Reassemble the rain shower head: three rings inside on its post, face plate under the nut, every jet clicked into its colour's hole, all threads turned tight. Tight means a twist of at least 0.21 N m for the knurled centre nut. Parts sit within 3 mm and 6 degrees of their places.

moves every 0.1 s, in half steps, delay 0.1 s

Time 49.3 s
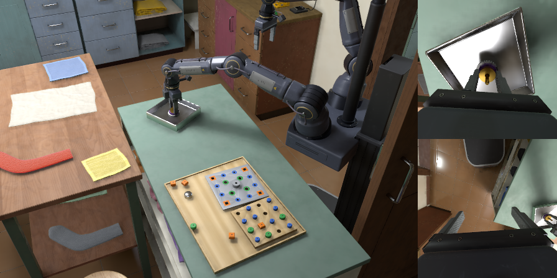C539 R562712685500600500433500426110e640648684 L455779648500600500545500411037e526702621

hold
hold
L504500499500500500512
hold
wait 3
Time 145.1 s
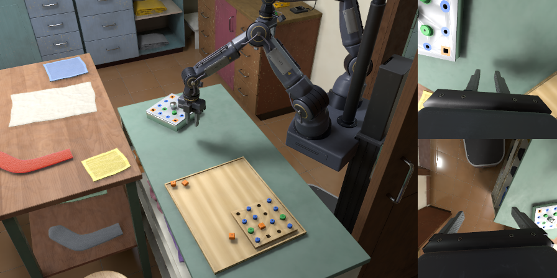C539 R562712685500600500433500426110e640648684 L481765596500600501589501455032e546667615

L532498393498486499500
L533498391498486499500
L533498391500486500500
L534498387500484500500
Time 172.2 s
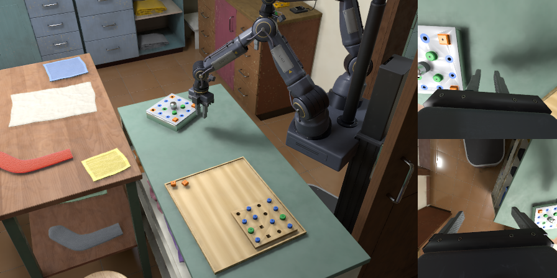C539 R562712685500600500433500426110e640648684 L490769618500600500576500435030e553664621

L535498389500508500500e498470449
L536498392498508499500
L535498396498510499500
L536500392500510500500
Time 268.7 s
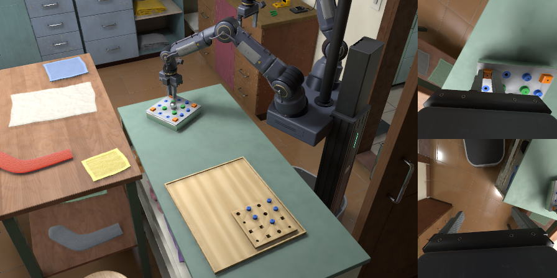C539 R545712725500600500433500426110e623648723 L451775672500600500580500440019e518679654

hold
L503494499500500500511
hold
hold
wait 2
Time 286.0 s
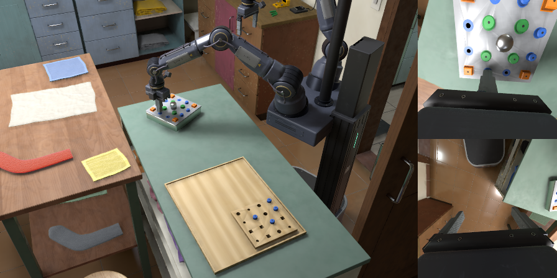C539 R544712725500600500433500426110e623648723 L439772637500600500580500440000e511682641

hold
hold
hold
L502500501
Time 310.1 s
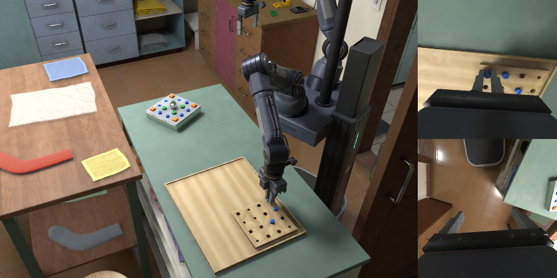C539 R545712724500600500433500426110e623648723 L554779504500600500545500411015e541675567

hold
hold
hold
L501486503
L499472504
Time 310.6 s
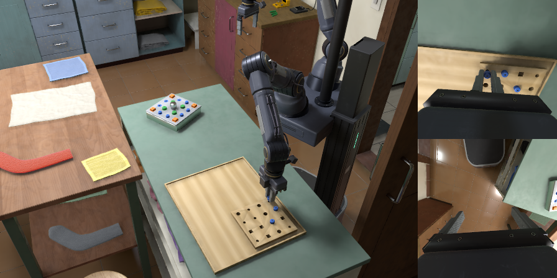C539 R545712724500600500433500426110e623648723 L554778504500600500545500411015e541675567

L491450514
L483434526
L464434549500496500500
L449452571500494500500
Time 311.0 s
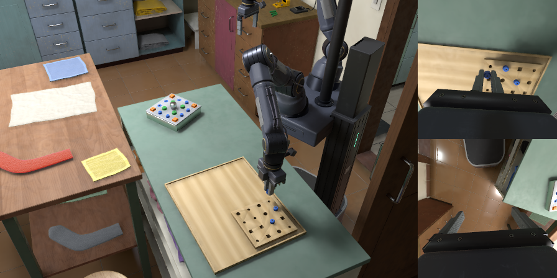C539 R545712724500600500433500426110e623648723 L551767508500600500545500411015e542666576

L435474586500492500500
L435490588500492500500
L432498589502492501500
L432498589502492501500
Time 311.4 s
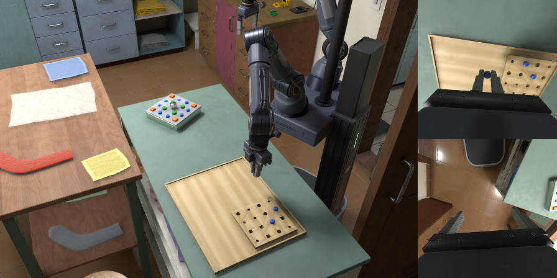C539 R545712725500600500433500426110e623648723 L537762525500600499550499414015e544656589

L431498591500492500500
L434498590500490500500
L433498591500490500500
L435498588502490501500
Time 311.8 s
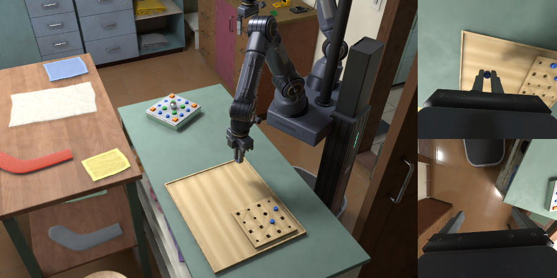C539 R545712725500600500433500426110e623648723 L522762544500600500556500417015e548650598

L432498589502490501500
L431498591500488500500
L433500591500488500500
L434498590500488500500
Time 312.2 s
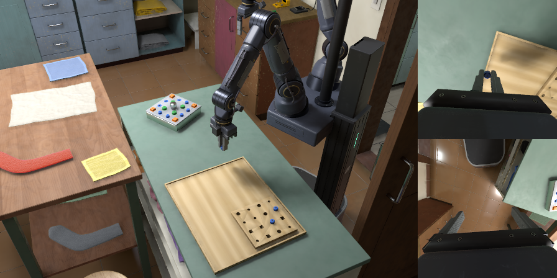C539 R545712724500600500433500426110e623648723 L509762561500600500561500421015e549649601

L432498589502490501500
L431498591501490503500
L431498591499488502500
L434498590500488500500
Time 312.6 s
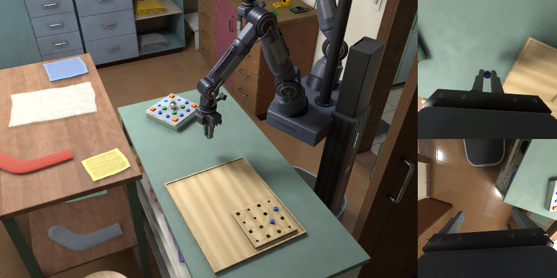C539 R544712724500600500433500426110e623648723 L493762582500600500568500426015e544650606

L434498590500490500500
L432498589502490501500e457516545
L431498591502490501500
L432498589499492502500
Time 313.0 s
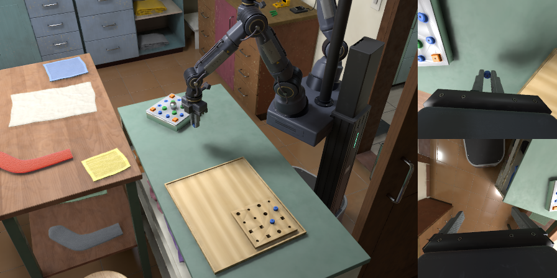C539 R545712724500600500433500426110e623648723 L480762598500600500572500431015e538652612

L435498588499492502500
L432498589501492503500
L432498589502492501500
L434498590500492500500
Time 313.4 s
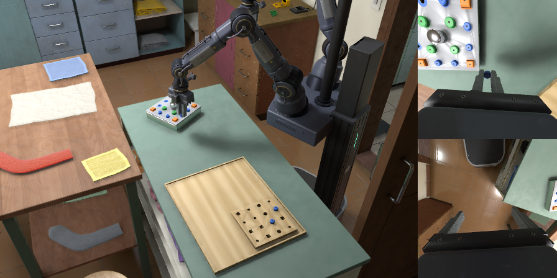C539 R545712725500600500433500426110e623648723 L463762619500600500577500436015e527660625

L433498591500494500500
L432498589499494502500
L432502589
L435508586
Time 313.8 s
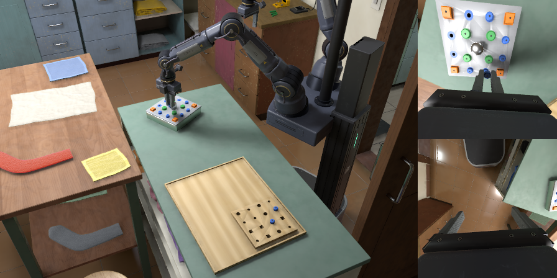C539 R545712725500600500433500426110e623648723 L450762636500600499580499440015e520667633

L443524576
L457538559502500501500
L476540534
L491530514
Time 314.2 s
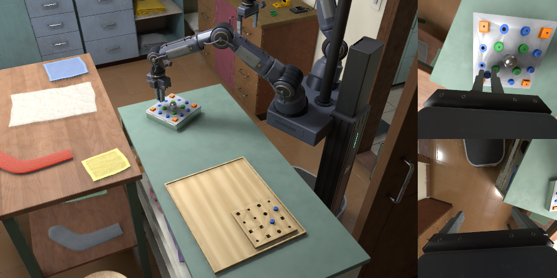C539 R544712725500600500433500426110e623648723 L437768653500600500580500440015e510683642

L499514502
hold
hold
hold
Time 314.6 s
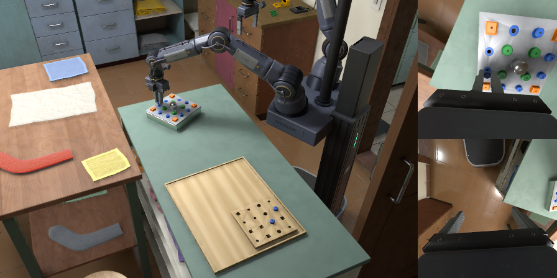C539 R545712725500600500433500426110e623648723 L437771653500600500580500440015e510685643

hold
hold
L504496499
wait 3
L504504501
L503512503
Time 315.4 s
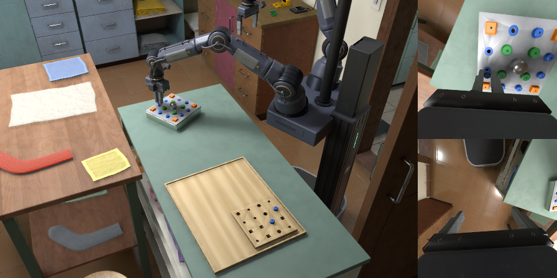C539 R545712725500600500433500426110e623648723 L437771653500600500580500440015e510684643

L504518501
L504518501
L504520499
L503526499
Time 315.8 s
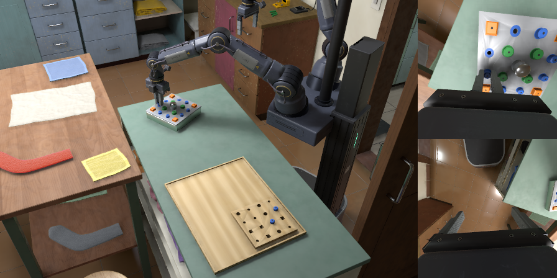C539 R545712725500600500433500426110e623648723 L437774654499600500580501440015e509686643

L503532499
L503534499
hold
hold
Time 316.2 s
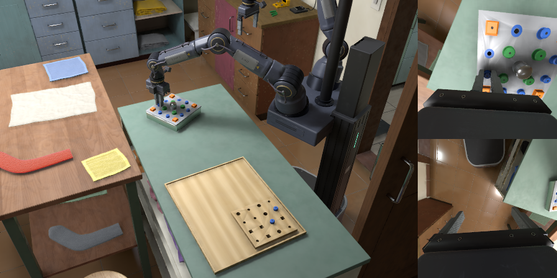C539 R545712725500600500433500426110e623648723 L437775654499600500580501440015e509687643

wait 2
L503520499
L503512499
L503502499
L503496499
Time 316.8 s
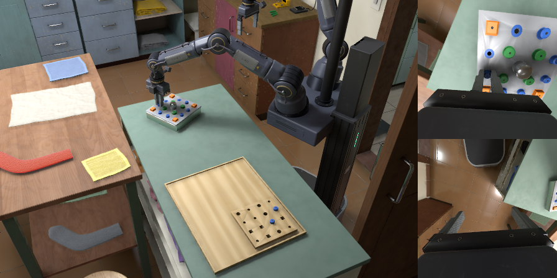C539 R545713725500600500433500426110e623648723 L437775654500600500580500440015e509687643

L503494499
hold
hold
hold
L503494499500500500512
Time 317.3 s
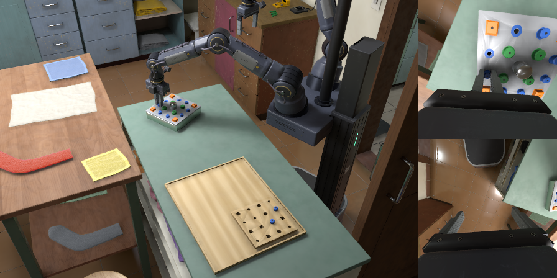C539 R545712725500600500433500426110e623648723 L437775654500600500580500440015e509686643

hold
hold
hold
hold
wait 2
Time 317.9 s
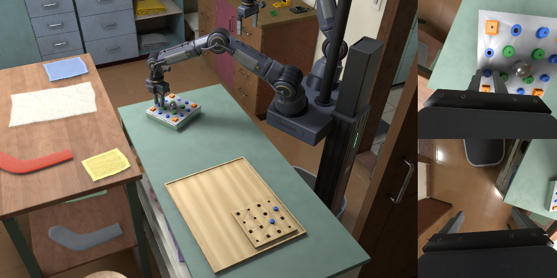C539 R545712725500600500433500426110e623648723 L437775653500600500580500440027e509686643

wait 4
L504498501
hold
L504498501
hold
hold
L504484499
L505470497
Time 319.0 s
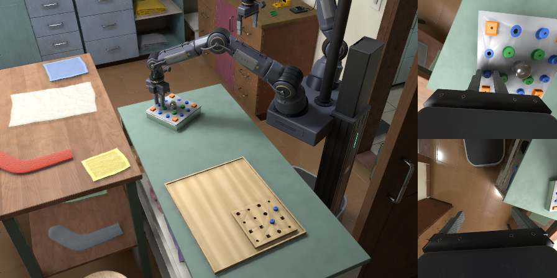C539 R545712725500600500433500426110e623648723 L437774654500600500580500440027e509686643

L513458486
L527456471
L544462445499502502500
L561476426500504500500
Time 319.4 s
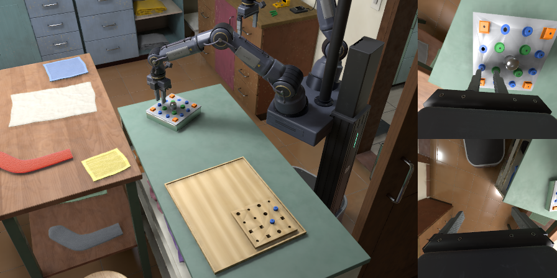C539 R545712725500600500433500426110e623648723 L442766647500600500580500440027e514676639

L569488414500506500500
L571494410500506500500
L570496412500508500500
L572498410498508499500
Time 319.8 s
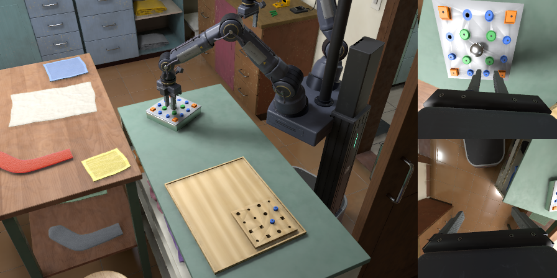C539 R545712724500600500433500426110e623648723 L456765629499600500577501436027e522664629

L573498409498508499500
L570498412500508500500
L571498408501508498500
L572498412501510498500
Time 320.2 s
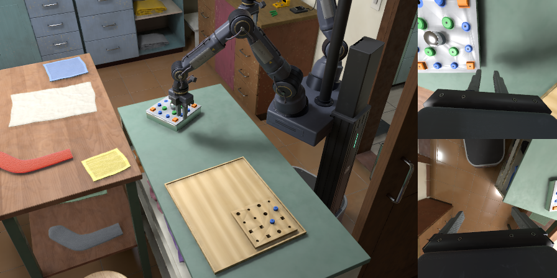C539 R545712724500600500433500426110e623648723 L470765610500600500573501432027e531656618

L572498412500510500500
L570498412500510500500
L570496412498510499500
L570498412498510499500
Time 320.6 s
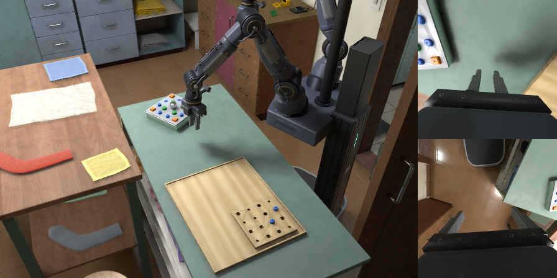C539 R545712724500600500433500426110e623648723 L485765592500600500567500426027e539652609

L571498410500510500500
L571498410500510500500
L570498412500510500500
L569498414500510500500
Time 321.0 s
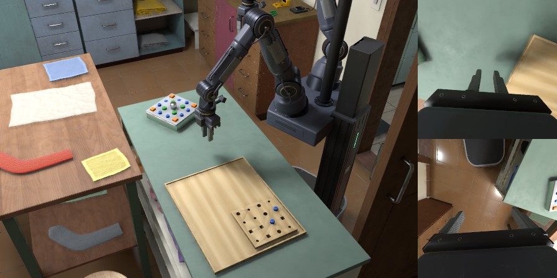C539 R545712724500600500433500426110e623648723 L497765575500600500563501422027e544650604

L571498410498510499500
L570498412498510499500
L570498412500510500500
L573498409500510500500
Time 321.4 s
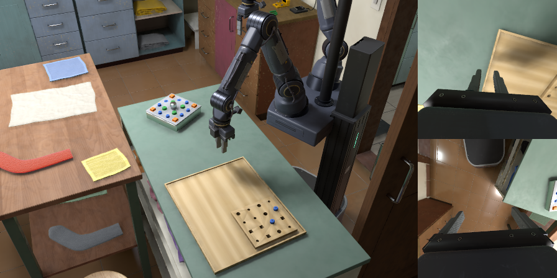C539 R545712725500600500433500426110e623648723 L513765554500600500556500417027e546651598

L570500412500510500500
L570498412500510500500
L570498412500508500500
L573498409498508499500
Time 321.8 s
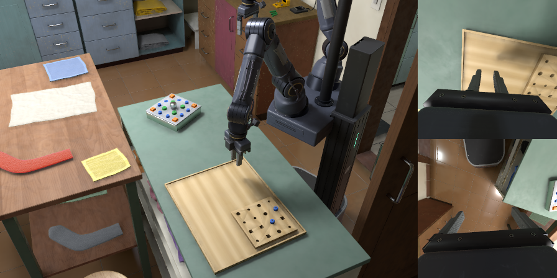C539 R545712725500600500433500426110e623648723 L527765536500600501551501414027e544654592

L572500410498508499500
L570500412500508500500
L571498410499506502500
L571500410499506502500
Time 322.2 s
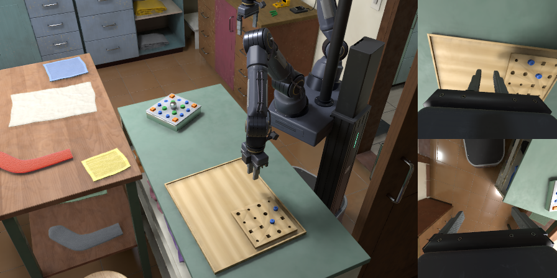C539 R545712724500600500433500426110e623648723 L542765516500600501546501411027e542662581

L570504412
L569510414
L558526427498500499500
L546542444
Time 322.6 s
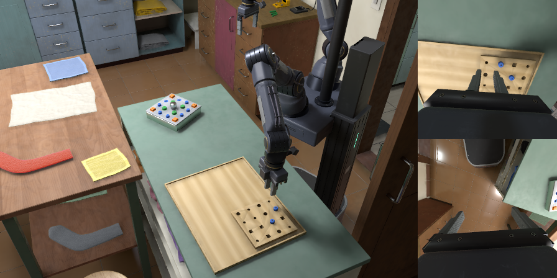C539 R545712724500600500433500426110e623648723 L555768499500600501545501410027e544672567

L528542467
L513530487
L503516499
hold
